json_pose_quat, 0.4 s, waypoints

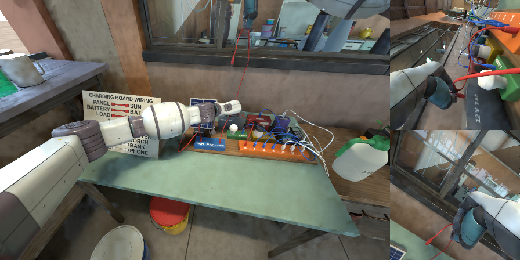R 939 -96 521, 29 -1 -96, 96 1 29, 0, tips 24 48 134, 28 64 136, 9 56 80. L 929 -105 143, 82 -16 -56, -11 90 -43, 0, tips 16 -54 150, 24 -73 156, 9 -56 79. Base. Camera 227 11 585, 75 10 -66, 14 -99 0
{"right": {"position": [0.939, -0.096, 0.521], "rotation": [0.108, 0.697, 0.701, 0.103], "gripper": 0.000, "thumb": [0.024, 0.048, 0.134], "index": [0.028, 0.064, 0.136], "middle": [0.009, 0.056, 0.080]}, "left": {"position": [0.929, -0.105, 0.143], "rotation": [0.440, -0.150, 0.869, -0.169], "gripper": 0.000, "thumb": [0.016, -0.054, 0.150], "index": [0.024, -0.073, 0.156], "middle": [0.009, -0.056, 0.079]}, "base": [0.000, 0.000, 0.000]}

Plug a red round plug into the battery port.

{"right": {"position": [0.942, -0.095, 0.519], "rotation": [0.108, 0.697, 0.701, 0.102], "thumb": [0.024, 0.053, 0.131], "index": [0.029, 0.060, 0.133], "middle": [0.009, 0.056, 0.079]}, "left": {"position": [0.931, -0.101, 0.130], "rotation": [0.433, -0.160, 0.868, -0.185], "thumb": [0.023, -0.062, 0.148], "index": [0.027, -0.052, 0.149]}}
